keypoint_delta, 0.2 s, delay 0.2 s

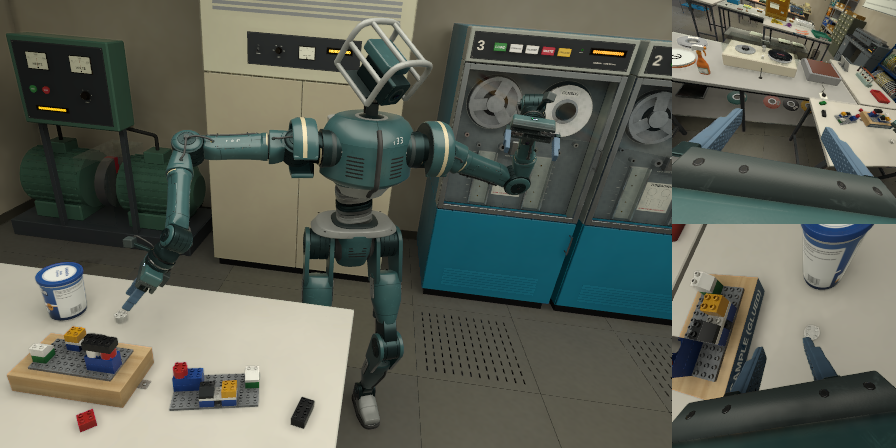R -480 711 932, -59 79 -16, -26 0 97, 52. L 537 305 1127, -26 43 -86, -96 -3 28, 110. Base. Camera 818, 3 44 90, 100 -7 0

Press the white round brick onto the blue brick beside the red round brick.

R481524506470497541514498546
